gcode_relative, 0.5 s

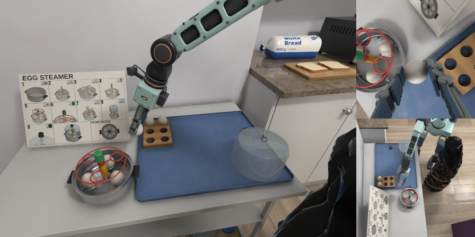R 746 -145 166, 41 0 -91, -3 -100 -1, 41. Base. Camera 485 306 544, 21 -79 -57, -97 -25 0

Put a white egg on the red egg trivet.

G91 G1 X33.3 Y74.6 Z-0.5 A0.3 B-0.8 C15.5 S38.8
